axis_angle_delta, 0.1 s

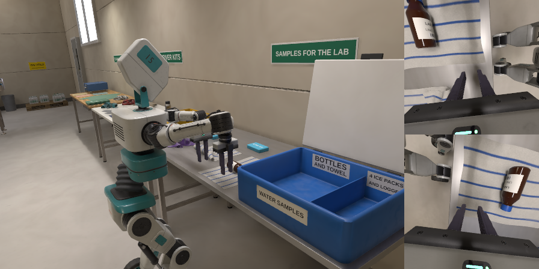R 391 -260 68, 0 1 -100, 100 1 0, 36. L 388 -25 67, 0 0 -100, -100 -2 0, 36. Base. Camera -414 -1424 687, 48 83 -28, 85 -52 -7

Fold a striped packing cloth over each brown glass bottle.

right position: -1.5 -2.6 -2.2; rotation: -0.71 0.70 0.06 0.4
left position: -1.2 -2.7 -2.1; rotation: -0.99 0.01 -0.12 0.2
base: 0.0 0.0 0.0
